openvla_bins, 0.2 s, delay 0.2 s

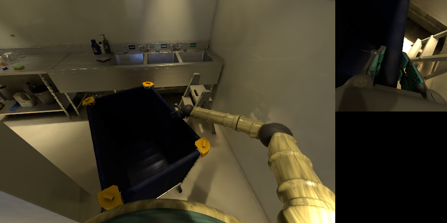R 62 26 1128, -35 14 93, 87 -32 38, 38. Base. Head 5 42. Camera 767, 0 -74 -67

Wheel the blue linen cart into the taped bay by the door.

128 128 128 128 128 128 63 170 129 139 128 128
